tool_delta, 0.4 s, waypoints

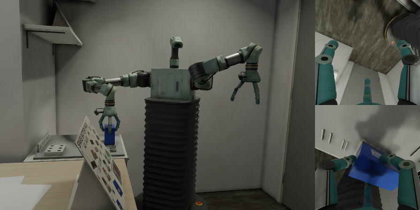R -278 370 1551, 0 100 0, -20 0 98, 64, tips 0 -38 144, 35 21 144, -35 22 144. L 471 137 1329, 0 100 0, -93 0 36, 142, tips 0 82 147, 71 -41 147, -71 -41 147. Base. Camera 470, 0 13 99, 100 -3 0

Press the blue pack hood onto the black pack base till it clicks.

R500500500500500500505t500497502i503501502m497501502 L500500500 B500500500
